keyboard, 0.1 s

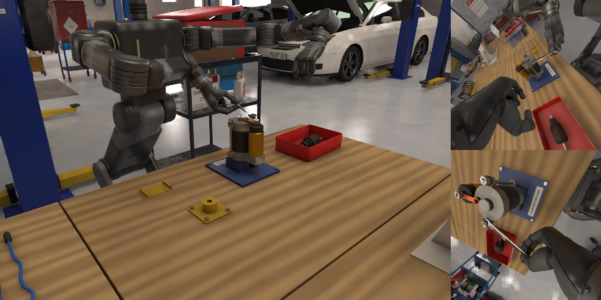R 33 313 1187, 95 19 23, -14 97 -22, 0, tips 16 44 123, 24 60 125, 6 57 125, -11 43 56, -22 42 51. L 272 240 1195, 0 100 0, 73 0 69, 15, tips 17 -26 107, 17 -68 108, 6 -43 74, -10 -40 66, -21 -39 60. Base. Camera 1312, -1 39 92, 100 2 0

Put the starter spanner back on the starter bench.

R> d3 w1 e2
